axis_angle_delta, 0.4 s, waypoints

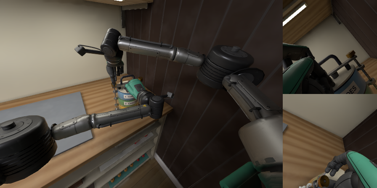R 612 -78 208, 0 -1 -100, 99 -15 0, 30, tips 15 24 124, 24 69 126, 7 70 125, -10 40 66, -22 40 59. L 567 -162 164, 70 11 -71, -70 -12 -71, 0, tips 22 -44 80, 17 -51 125, 6 -44 74, -10 -40 66, -23 -39 59. Base. Camera 149 -33 461, 74 -32 -59, -36 -93 5

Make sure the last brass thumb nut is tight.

right position: 1.3 -8.3 1.6; rotation: 0.02 0.02 1.00 16.0; gripper: 3.1; thumb: -0.1 0.0 0.0; index: 0.1 -0.1 -0.1; middle: 0.1 0.0 0.0; ring: 0.0 0.0 -0.1; little: 0.0 0.0 0.0
left position: 0.1 0.0 -0.4; rotation: 0.33 0.94 0.10 0.4; thumb: 0.1 0.0 0.1; index: 0.0 -0.2 0.0; middle: 0.0 0.0 0.0; ring: -0.1 0.0 0.1; little: 0.0 0.0 0.0
base: 0.0 0.0 0.0
